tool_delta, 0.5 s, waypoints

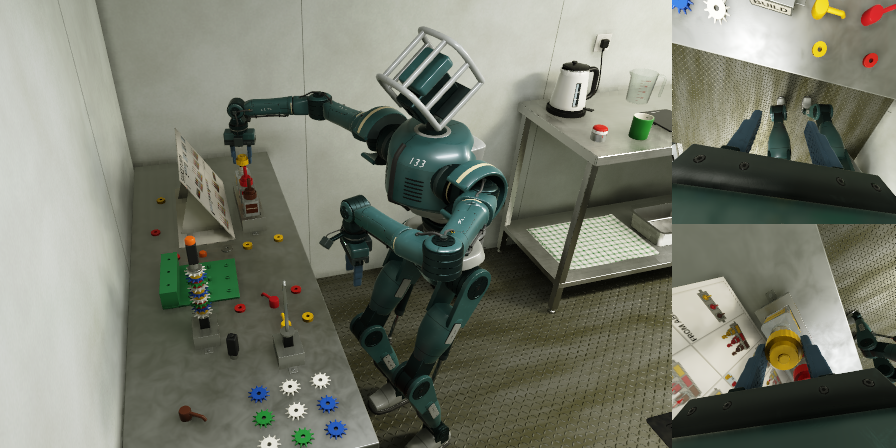R -355 987 1905, 0 100 2, 100 0 1, 46. L 46 967 1199, -1 100 0, -27 0 96, 60. Base. Camera 1157, 0 56 83, 100 0 0

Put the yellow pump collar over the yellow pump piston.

R500498529500500500492
